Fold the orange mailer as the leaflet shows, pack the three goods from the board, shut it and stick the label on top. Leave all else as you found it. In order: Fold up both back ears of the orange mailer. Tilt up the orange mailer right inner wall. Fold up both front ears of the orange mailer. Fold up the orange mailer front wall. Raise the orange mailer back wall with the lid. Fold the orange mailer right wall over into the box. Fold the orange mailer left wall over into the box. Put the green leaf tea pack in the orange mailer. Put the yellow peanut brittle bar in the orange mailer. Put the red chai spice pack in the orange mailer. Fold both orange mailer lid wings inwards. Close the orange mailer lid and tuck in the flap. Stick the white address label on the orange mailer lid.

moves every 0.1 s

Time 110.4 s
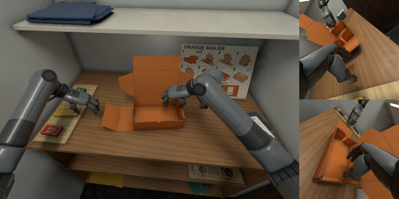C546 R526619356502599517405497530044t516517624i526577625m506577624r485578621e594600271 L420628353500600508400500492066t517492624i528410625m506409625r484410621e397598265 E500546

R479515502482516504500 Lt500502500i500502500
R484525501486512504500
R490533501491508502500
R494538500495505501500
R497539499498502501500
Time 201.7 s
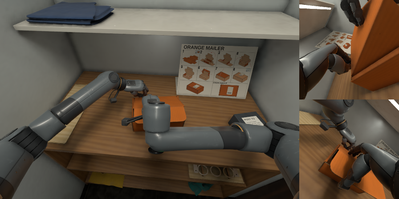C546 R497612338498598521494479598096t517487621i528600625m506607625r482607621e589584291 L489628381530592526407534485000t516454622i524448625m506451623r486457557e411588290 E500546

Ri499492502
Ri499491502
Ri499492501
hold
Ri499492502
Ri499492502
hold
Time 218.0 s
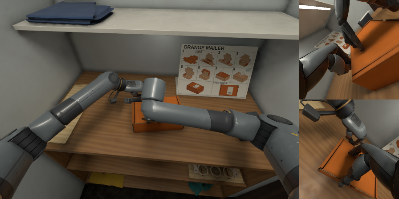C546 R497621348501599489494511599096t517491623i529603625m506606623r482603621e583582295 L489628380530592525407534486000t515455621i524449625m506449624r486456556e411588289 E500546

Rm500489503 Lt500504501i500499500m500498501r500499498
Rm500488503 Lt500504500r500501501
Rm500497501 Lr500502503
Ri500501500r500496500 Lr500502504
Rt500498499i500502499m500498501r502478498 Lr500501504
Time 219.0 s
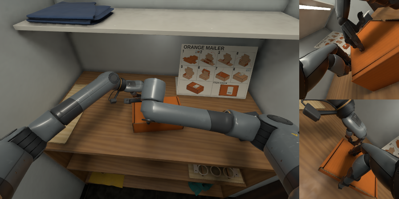C546 R497621348501599489494511599096t517487622i529604624m506608623r487540569e583582295 L489628380530592525407534486000t515459621i524448625m506448625r487458561e410588289 E500546

Rr500500495
R504505499496500500500t500504501i500497501m500492502 L499496502
R513490499499501500500t500509502i499491501m500487502r500500499 L494478505498500502500t500505501i500495501m500496500r500501502
R525475500503502499500t500514501i499489500m500485501 L488463508496501505500t500512502i501493500m500489501r500501505
R535466499508503500500t500512501i499490500m500488500 L485463505492502510500t500515501i501485500m500485500r500501505
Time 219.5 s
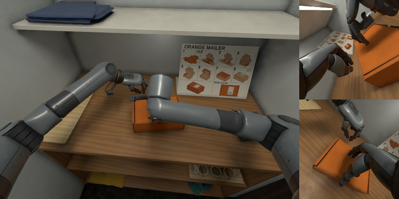C546 R504614347501600493496507600082t517496623i528594625m506596625r487540567e588580293 L486618381525594521405529486006t515465623i524444625m506441625r487459564e410583291 E500546

R544470498511505500500i499491499m500488500 L484475501488502515500i501488500r500501504
R550476498513505500500i499489500m500488500e542486473 L482485500485502519500t501506500i501491500r500500502
R552479499515505499500t500503498i499489500m500488500e543484467 L482492500485502519500m500498500
R552480500515505499500t500508499i499488500m500488500e541484462 L489496500491501511500
R553480499515506500500t500511500i499488500m500488500e540480457
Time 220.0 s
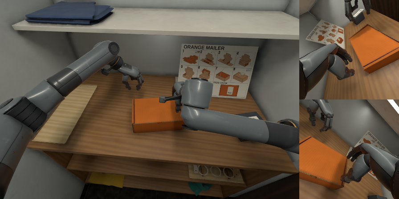C546 R531602347502598519505481598054t517507624i526578625m506578625r487540567e609573277 L477612380500600500401500485025t516474623i525432625m506433625r487460567e414570300 E500546

R553481498515506500500t500511500i499488500m500488500e536476454
R546483498514505499500t500511500i499495500m500495500e528474458
R526490499508503499500t500510500i500495500m500495500e515485475
R508497501t500510500e504495493 L500501500
Rt500502499i500496499m500496499
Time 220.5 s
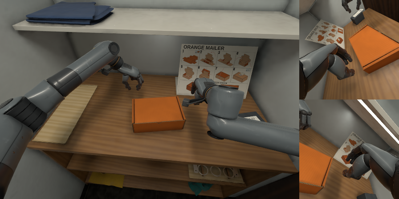C546 R546596347504594534511466593029t517523624i525568625m506568625r487540567e621563261 L477612380500600500401500485025t516474623i525432625m506433625r487460567e414570300 E500546

Rt499500500i500499500m500499500
Rt500503500
Rt501511498i500496499m500496499r500500499
R501500499t500501500i500499500m500501500 L501499499
R500500499t500501500i500501500m500501500r500500501 L501499499
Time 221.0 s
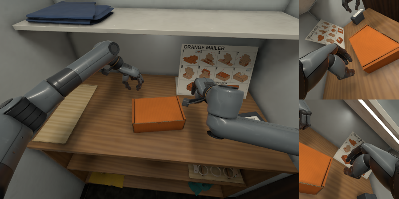C546 R547596347504594534511466593021t517528623i525565624m506566624r487540566e621563261 L477612380500600500401500485025t516474623i525432625m506433625r487460567e414570300 E500546

Rr500500501
Ri500501500
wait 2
R500501500500499500500
R500504500499498500500
R499509499498497501500
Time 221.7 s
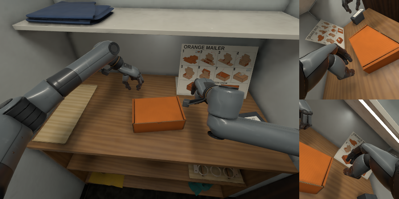C546 R546597347503594533509467594024t517526623i525567624m506567624r487540567e621563261 L477612380500600500401500485025t516474623i525432625m506433625r487460567e414570300 E500546

R498514499496494502500e501507493
R498519499494492503500e502509490
R497523498494490505500e502508488
R497527497494488506500e503508485
R498529495494487507500e503510482
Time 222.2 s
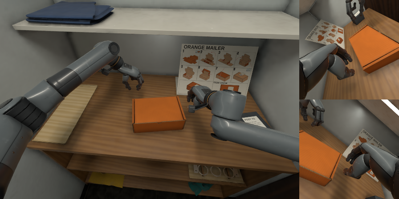C546 R545607346493597523496476597024t517526623i525567624m506567624r487540567e622567255 L477612380500600500401500485025t516474623i525432625m506433625r487460567e414570300 E500546

R499529494495486509500e503511479
R501528493497486511500e503510476
R505526492499487513500e503509473
R509523491502488514500e503508470
R514520491505490515500e502506470
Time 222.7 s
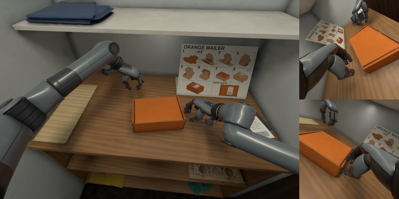C546 R545622342468594515476477594024t517526623i525567624m506567624r487540567e624572242 L477612380500600500401500485025t516474623i525432625m506433625r487460567e414570300 E500546

R520516491509493515500e501504468
R527513491512496514500e501502466
R534509490515499513500
R542505489517502511500e499498466
R549501487519505509500e499493467
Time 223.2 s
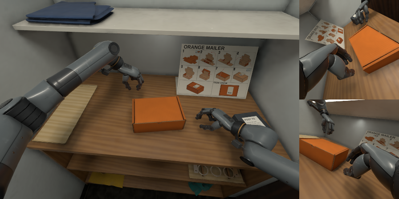C546 R560627337446578532479450584024t517526623i525567624m506567624r487540567e624572225 L477612380500600500401500485025t516474623i525432625m506433625r487460567e414570300 E500546

R555498485520509506500e498491469
R559497481521511503500e497490469
R561495476521513500500e496490471
R560494473519514497500e496487474
R558493470518514495500e496487478
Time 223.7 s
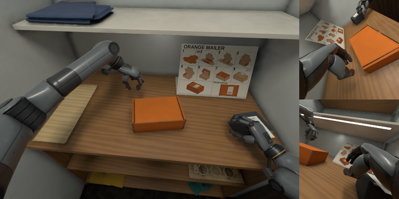C546 R592624327454557568496422562024t517526623i525567624m506567624r487540567e622565209 L477611380500600500401500485025t516474623i525432625m506433625r487460567e414570300 E500546

R553492469516514494500e496487481
R547492469514513493500e496488483
R541491471512512493500e496488485
R534492474510510493500e496490487
R526493479507508494500e497493491
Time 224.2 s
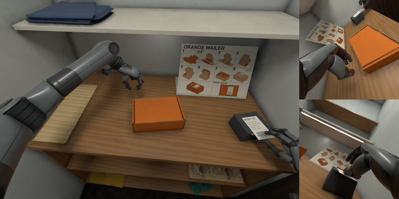C546 R618619312478542588496409542024t517526623i525567624m506567624r487540567e620558200 L477612380500600500401500485025t516474623i525432625m506433625r487460567e414570300 E500546

R519494484505506495500e498494494
R512496489504504497500e499496497
R506498495e500499500
hold
R499500500500500500500
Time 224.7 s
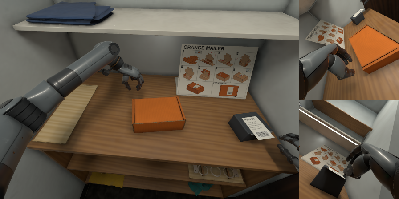C546 R624617307486537592494407537024t517526623i525567624m506567624r487540567e620557198 L477612380500600500401500485025t516474623i525432625m506433625r487460567e414570300 E500546

hold
hold
hold
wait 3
R497510505
R496521510
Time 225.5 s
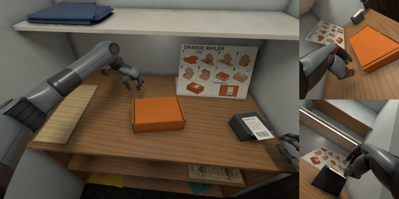C546 R624619307486538592494407537024t517526623i525567624m506567624r487540567e620558199 L477612380500600500401500485025t516474623i525432625m506433625r487460567e415570300 E500546

R496522513
R496517513
R496511514
R496507514
R497503515
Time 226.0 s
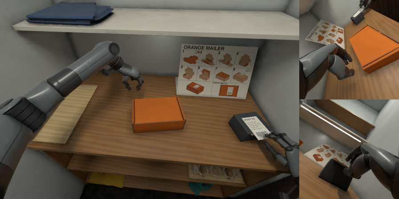C546 R621627315486537592494407537024t517526623i525567624m506567624r487540567e620569203 L477612380500600500401500485025t516474623i525432625m506433625r487460567e414570300 E500546

R498501515e502505508
R499499509e502501505
R499499503e501499501
Re500499500
Rt500502500i500498500m500498500
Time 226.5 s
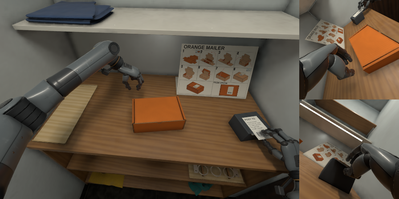C546 R621627319486537592494407537024t517526623i525567624m506567624r487540567e620570205 L477612380500600500401500485025t516474623i525432625m506433625r487460567e414570300 E500546

Rt500505500i500496500m500495500
Ri500496500
Ri500495500m500495500
Rt500503500i500495500m500495500
Rt500503500i500495500m500495500
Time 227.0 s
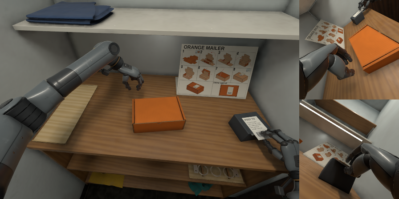C546 R621627319486538592494407537013t517531623i525561625m506561624r487540567e620570205 L477612380500600500401500485025t516474623i525432625m506433625r487460567e414570300 E500546

Rt500504500i500495500m500495500
Rt500504500i500495500m500495500
Rt500504500i500495500m500495500
Rt500504500i500495500m500495500
Rt500504500i500496500m500496500
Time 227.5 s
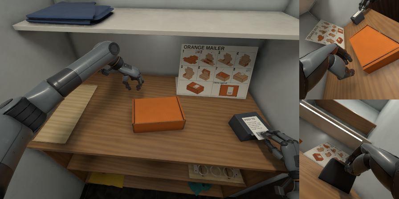C546 R621627319486538592494407537001t517536623i524554625m506554625r487540567e620570205 L477612380500600500401500485025t516474623i525432625m506433625r487460567e414570300 E500546

Rt500501500i500498500m500499500
Rt500504499i500498499m500498499r500500499
Rt501508497i500496498m500496497r500500497
Rt501510497i500495498m500495497
Rt501509497r500500497
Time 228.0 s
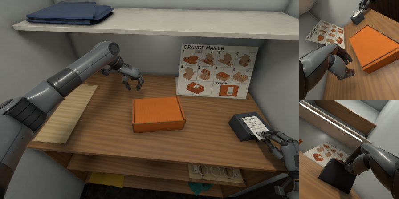C546 R621627319486537592494407537000t517538623i524553625m506553624r487540565e620570205 L477612380500600500401500485025t516474623i525432625m506433625r487460567e414570300 E500546

Rt501509497i500494498m500494498r500500497
Rr500500497
Rr500500497
R500498499500501500500r500500497
R501484498
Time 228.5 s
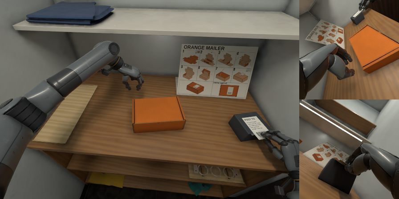C546 R621627319486537592494407537000t517539623i524552625m506552625r487540560e620570205 L477612380500600500401500485025t516474623i525432625m506433625r487460567e414570300 E500546

R500469496m500495497r500501497
R493462496
R485464498e500473489
R473472505r500501499e498485490
R462482511e496500490
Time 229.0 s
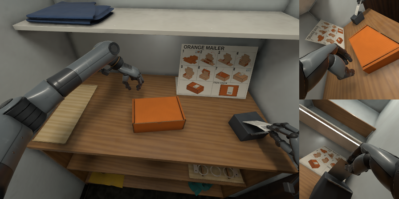C546 R615610318487538592495407538000t517539623i524552625m506551624r487542557e620557200 L477612380500600500401500485025t516474623i525432625m506433625r487460567e414570300 E500546

R453490514501501500500e496513495
R448495515e496521498
R445497516500501500500e495528501
R445499516e493534505
R444499517e492537507
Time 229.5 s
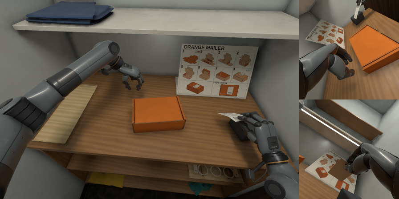C546 R587607327489537592495407537000t517539623i524552625m506551624r487542557e617570198 L477611380500600500401500485025t516474623i525432625m506433625r487460567e414570300 E500546

R445498517500500500500e490539511
R444498517500501500500e488541515
R444499516
R444499516499500500500
R445499517499500500500
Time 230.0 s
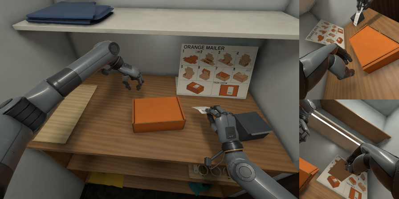C546 R557606336491537592496407537000t517539623i524552625m506551624r487542557e610592207 L477612380500600500401500485025t516474623i525432625m506433625r487460567e414570300 E500546

R444498517
R444499517
R444499517499500500500
R444500517499501500500
R445500516
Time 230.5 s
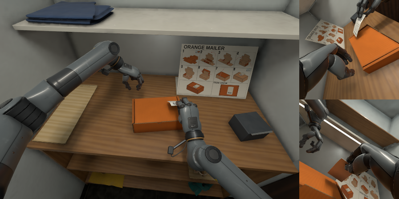C546 R528605345492537592497407537000t517539623i524552625m506551624r487542557e596611225 L477612380500600500401500485025t516474623i525432625m506433625r487460567e414570300 E500546

R448499515
R466499509500500500500
hold
R500501500
hold
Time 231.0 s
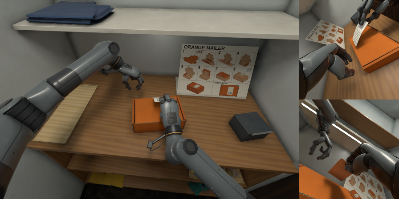C546 R513605349492537592497407537000t517539623i524552625m506551624r487542557e586617234 L477612380500600500401500485025t516474623i525432625m506433625r487460567e414570300 E500546

R501501500500499500500 L503500499
R502505499500496500500 L514502494
R503509497500493500500 L527503489
R504511497500495500500 L534502486500499501500
R502511498 L535502485
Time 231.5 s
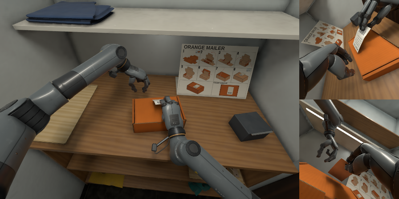C546 R514608348486537592494407537000t517539623i524552625m506551624r487542557e590616233 L487613376500600500401500484025t516474623i525432625m506433625r487460567e416571300 E500546

R500512498 L534503486500499500500e507502502
R499513496 L532504487
R500514494 L533505487500499499500
R501513494 L532508488
R501513494 L528512490500499500500
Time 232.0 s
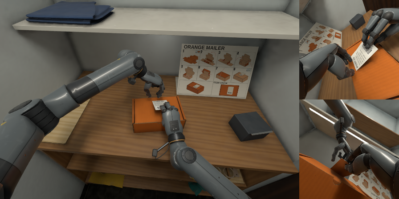C546 R514615346486537592494407537000t517539623i524552625m506551624r487542557e589616230 L505615369500600500401500483025t516474623i525432625m506433625r487460567e422574302 E500546

R500512494 L522516493
R500508497 L515517496
L509515498
R500500500 L504512499
L502510499
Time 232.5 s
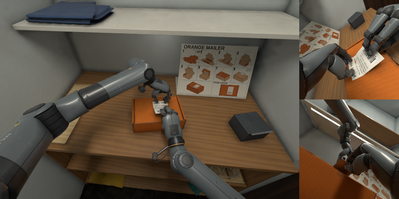C546 R515618344486537592494407537000t517539623i524552625m506552624r487542557e589616229 L513623367500600500402500482025t516475623i525433625m506433625r487460567e427577302 E500546

L500509499t501499501
hold
Lt501498500
Lt501498500i500500499
Rt501506498i500496498m500497499r500501500 L500509500
R501499500t500502499i500499499m500499499r500501500
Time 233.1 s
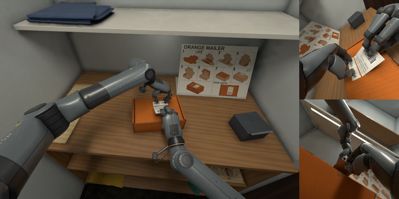C546 R515618345486537592494407537000t517539623i524552624m506552624r486543557e589616229 L513623367499600500402500482025t516475624i525433624m506433624r487460567e427577302 E500546

Rt500499500i500501500m500501500r500499500 Lt501497500
Rt500499500i500502500m500502500r500499500 Li500499500
Rt500498500i500503500m500503500 Lt501494499i500501500m500502499r500500499
Rt500498500i500503500m500503500 Lt501490498i500503500m500504499r500500497
Rt500495500i501507501m500507500r500500502
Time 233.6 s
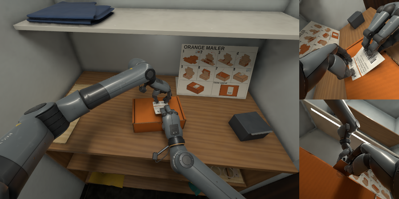C546 R515618345486537592494407537004t517535623i524555624m506555624r487542557e589616229 L513623368499600500402499482022t516474623i525434624m506435624r487460565e428577303 E500546

Rt500492500i501509501m500508501r500499505 Lt501499501i500499501m500498501r500500501
Rt500492499m500507500r500499505 Lt501500501m500497501
Rt500493500m500504500r500499506
Rr500499505
R500499501 L499509500
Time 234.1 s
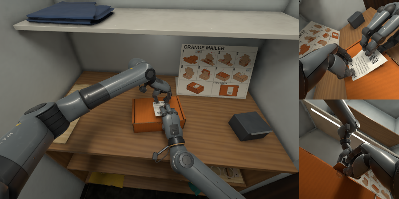C546 R515618345486537592494407537022t517525623i525563625m506563624r487540565e589616229 L513623368499600500402499482025t516475624i525433625m506433624r487460567e427577303 E500546

R500498501r500500503
R500498501t499501499 Lt501498499
hold
R501498498t499503499
R501497494t500503500 Lt501497500
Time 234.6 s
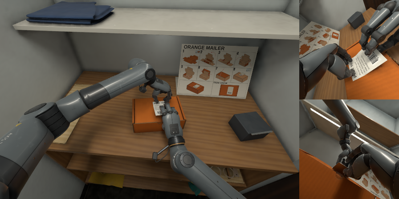C546 R515617344486537592494407537023t517524623i525563625m506563624r487540567e589616229 L513623367500600500402500482025t517475623i525433625m506433624r487460567e427577302 E500546

R502497490t500504500 Lt501497500
R502496485t500505500 Lt501497500
R502494480t500506499
R502492476t500507499 Lt497498500
R501492475t501508498 Lt496500500i500499500
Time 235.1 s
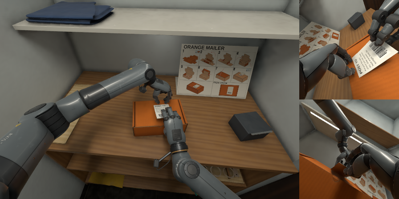C546 R515614335486537592494407537018t516529624i525563625m506563624r487540567e591614223 L513623367500600500402500482021t519471623i525434625m506433624r487460567e427577302 E500546

R505493479t501504499
R524492495 Lt496502501
R543488510
R551488518t500499500 Lt496503501
R553491520 Lt496504501
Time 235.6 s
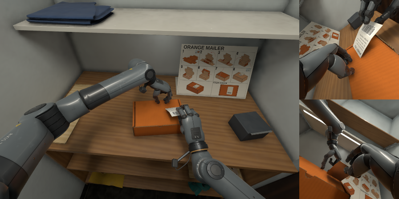C546 R533608336486537592494407537016t517531623i525563625m506563624r487540567e602605218 L513623367500600500402500482021t518471623i525433625m506433624r487460567e427577303 E500546

R553494522t500498501 Lt496505501
R549496522 Lm500499501
R531498516t501498501 Lt496506501
R511500507
Lt496506501
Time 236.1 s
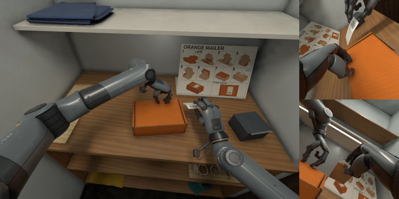C546 R550606343485537592494407537018t517528624i525563625m506563624r487540567e610596218 L513623367500600500402500482021t518471623i525433625m506434624r487460567e427577303 E500546

Rt500499500 Lt496507501
Lm500498501
Lt495508501
R500502503
R500503504 Lt495508500
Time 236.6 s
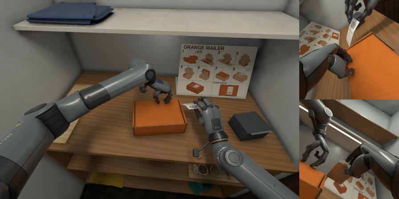C546 R550607343486537592494407537019t517527624i525563625m506563624r487540567e610597218 L514623367500600500402500482021t517471624i525433625m506434625r487460567e427577303 E500546

Lt495509500m500497500
hold
Rt499501499 Lt496509501
Lm500497501
Lt500500501i500502499m500501500
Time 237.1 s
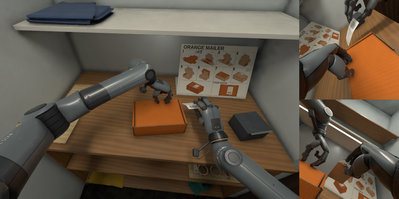C546 R550607343486537592494407537018t517528623i525563625m506563624r487540567e610597218 L514623367500600500402500482024t516473623i525433625m506432624r487460567e427577303 E500546

Lt501495499i500504499m500503499r500500497
Lt501490498i500505499m500505499
Lm500505499r500500497
Lt500494499r500500497
Rt500500501 L501507501t500497500m500501500r500500497
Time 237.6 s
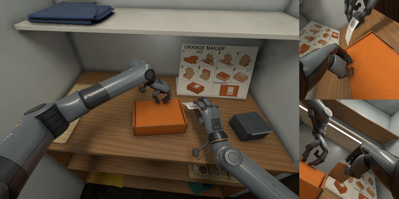C546 R550607343486537592494407537018t516528623i525563625m506563624r487540567e610597218 L513623367500600500402500482013t518468622i525438623m506438623r487459562e427577303 E500546

Lt499499501i500498501m500499501
Lt499500501m500497501r500500497
R501501501 Lt499505501i500495501m500495501r500500506
Lt499506501m500496501r500500506
Lt499506501i500495501r500500506
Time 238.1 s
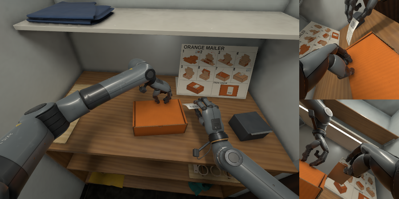C546 R550607343486537592494407537018t516528624i525563625m506563624r487540567e610597218 L513623367500600500402500482020t518471623i525434624m506434624r487460566e427577303 E500546

R500501502 Lt498506501m500498501
R499501502 L498508501t498506501
Li500497500m500498501
Lt498506501m500497501
Rt501500499 Li500497500
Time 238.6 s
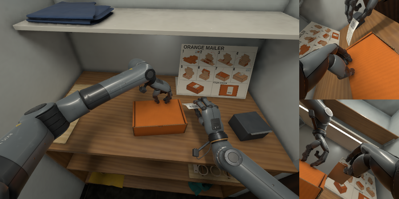C546 R550607343486537592494407537018t516528624i525563625m506563624r487540567e610597218 L513623367500600500402500482023t517472623i525432624m506434624r487460567e427577303 E500546

Rt501507499i499493499m500495500 L491502503
Rt500506500 L480490506t498507502
R490498502t500504500 L469481509i500501500
R473494502t500503500i500495500m500495500 L463478509t500498500i500502500m500501500
R461492501500501500500t500504500m500495500 L458483508500501500500t501495499e477489495
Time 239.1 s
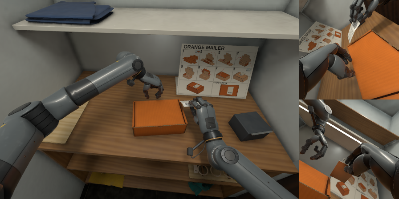C546 R543605344486537592494407537005t517534623i524556625m506557625r487540567e608599220 L500616370500600500402500482029t516477625i525432625m506432625r487460567e420575301 E500546

R458494502500502500500i500496500m500495500 L454489509
R458498503500502500500t500504500i500496500m500495500 L451492510
R458501502500503500500t500505500m500497500 L451493510499501500500m500501500
R457502501500503500500t500502500i500499500m500499500 L463494507
R457502501500503500500t500504499i500498499m500499499r500500499 L482496503
